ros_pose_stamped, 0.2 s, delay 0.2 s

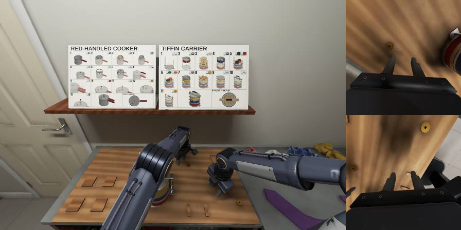R 389 -201 118, 5 4 -100, -90 -42 -6, 42. L 582 -53 74, -1 1 -100, -67 74 1, 42. Base. Head 0 31. Camera 63 -2 722, 86 0 -51, 0 -100 0
right_pose: {position: {x: 0.3890, y: -0.2011, z: 0.1185}, orientation: {x: -0.843, y: 0.537, z: -0.012, w: 0.028}}
right_gripper: {position: 0.0419}
left_pose: {position: {x: 0.5819, y: -0.0529, z: 0.0744}, orientation: {x: 0.359, y: -0.933, z: -0.005, w: 0.001}}
left_gripper: {position: 0.0421}
base: {forward: 0.0000, left: 0.0000, turn_left: 0.000}
head: {pan: 0.001, tilt: 0.537}

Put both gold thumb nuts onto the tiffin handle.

right_pose: {position: {x: 0.3788, y: -0.2928, z: 0.0781}, orientation: {x: -0.876, y: 0.482, z: -0.004, w: 0.012}}
left_pose: {position: {x: 0.5961, y: -0.1056, z: 0.0518}, orientation: {x: 0.440, y: -0.898, z: 0.000, w: 0.001}}
head: {pan: -0.002, tilt: 0.540}
